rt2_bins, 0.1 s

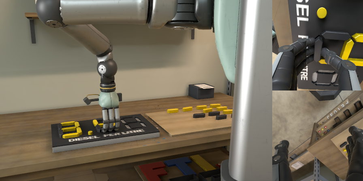R 397 -144 277, 0 0 -100, 0 100 0, 126, tips 0 -75 145, 23 74 147, 0 74 147, -23 74 147. L 225 532 51, 0 0 -100, 81 59 0, 12, tips 0 15 145, 23 -14 146, 0 -14 147, -23 -14 147. Base. Camera -683 144 425, 93 28 -23, 29 -96 -1

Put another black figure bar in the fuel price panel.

0 128 128 128 128 128 128 0 128 128 128 128 128 128 128 128 128 128 128 128 128 128 127 128 128 128 255 128 128 128 128 128 128 128 128 128 128 128 128 128 128 128
